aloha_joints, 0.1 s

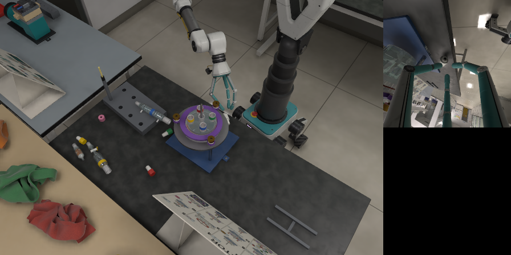R joints 58 58 -85 124 -124 38 97, 410 -9 48, 30 60 -74, -89 45 0, 30, tips 0 -21 199, 18 11 199, -18 11 200. Torso joints 333. Base. Camera 1085 527 1130, -37 -43 -82, -74 67 -2
[1.007, 1.018, -1.487, 2.161, -2.167, 0.663, 1.686, 0.17, 0.000, -0.021, 0.199, 0.018, 0.011, 0.199, -0.018, 0.011, 0.200, 0.333, 0.000, 0.000, 0.000]

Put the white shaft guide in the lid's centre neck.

[1.007, 1.018, -1.487, 2.161, -2.167, 0.664, 1.686, 0.15, 0.000, -0.030, 0.200, 0.012, 0.008, 0.200, -0.012, 0.007, 0.201, 0.333, 0.000, 0.000, 0.000]
